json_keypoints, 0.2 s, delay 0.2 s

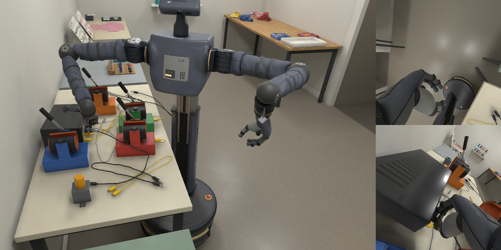R 253 -436 894, 5 -10 -99, -91 -42 0, 9, tips 10 35 124, 24 58 125, 5 59 124, -10 43 56, -22 42 51. L 440 376 1131, -23 -63 -74, 13 -77 62, 28, tips 15 -25 125, 24 -68 126, 6 -68 126, -10 -40 66, -22 -39 59. Base. Camera 1341 369 1711, -83 -20 -52, -26 97 4
{"right": {"points": [247.1, -424.4, 1013.0, 265.8, -430.2, 893.7, 239.8, -442.3, 893.7], "thumb": [10.4, 35.0, 123.7], "index": [23.9, 58.3, 125.1], "middle": [5.3, 59.0, 124.4], "ring": [-10.5, 43.0, 55.7], "little": [-21.9, 41.6, 50.6]}, "left": {"points": [467.4, 451.4, 1220.4, 443.1, 357.1, 1146.2, 436.7, 394.0, 1116.7], "thumb": [14.5, -25.4, 124.7], "index": [23.9, -68.3, 125.5], "middle": [6.2, -67.9, 125.6], "ring": [-9.7, -40.1, 66.1], "little": [-21.6, -39.4, 59.1]}, "base": [0.0, 0.0, 0.000]}

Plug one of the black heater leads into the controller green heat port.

{"right": {"points": [248.9, -429.9, 1010.9, 264.5, -438.7, 891.9, 246.4, -447.3, 891.8], "thumb": [22.0, 80.2, 95.9], "index": [19.2, 35.9, 114.1], "middle": [4.6, 38.2, 112.5], "ring": [-10.7, 43.2, 55.5], "little": [-21.4, 41.6, 50.4]}, "left": {"points": [468.5, 447.2, 1221.5, 444.4, 353.3, 1146.9, 437.9, 390.2, 1117.7], "thumb": [14.6, -25.1, 124.8], "index": [23.8, -68.3, 125.5], "ring": [-9.8, -40.4, 65.4], "little": [-21.2, -39.6, 58.4]}}
